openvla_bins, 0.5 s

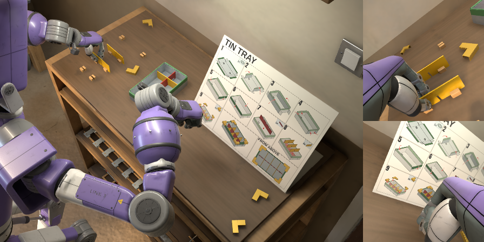R 16 15 1279, 1 60 80, 91 -34 25, 0, tips 21 44 80, 17 48 124, 6 44 74, -10 40 66. L -314 -238 1603, 6 56 83, -71 60 -36, 0, tips 15 -39 124, 24 -52 125, 6 -53 125, -10 -40 65. Base. Camera 1184, -1 -60 -80

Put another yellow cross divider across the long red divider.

128 128 128 128 128 128 0 128 128 128 128 128 128 128 128 128 128 128 128 152 114 85 128 127 126 0 128 126 127 127 130 128 128 129 127 128 128 125 128 128 128
